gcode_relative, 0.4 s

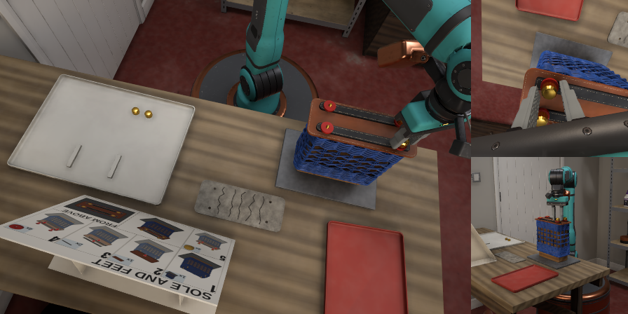R 510 259 271, 0 0 -100, 30 -95 0, 31. Base. Camera 823 -96 826, -41 2 -91, -6 100 5

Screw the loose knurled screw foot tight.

G91 G1 X0.3 Y-0.4 Z0.0 A-0.2 B0.0 C-47.5 S0.0
